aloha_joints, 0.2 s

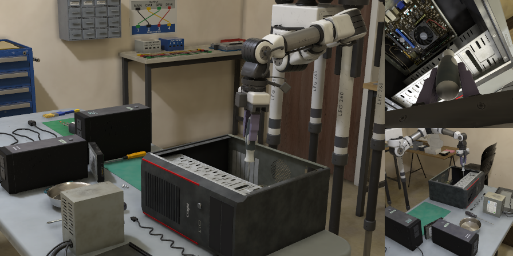R joints -73 114 102 88 66 77 -165, 743 275 288, 7 0 -100, 43 90 3, 31. Torso joints 674. Base. Camera 1837 1256 731, -64 -71 -28, -75 67 1
[-1.273, 1.995, 1.772, 1.532, 1.150, 1.338, -2.873, 0.28, 0.674, 0.000, 0.000, 0.000]

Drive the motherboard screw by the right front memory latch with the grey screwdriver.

[-1.267, 1.980, 1.720, 1.608, 1.182, 1.357, -2.840, 0.20, 0.676, 0.000, 0.000, 0.000]
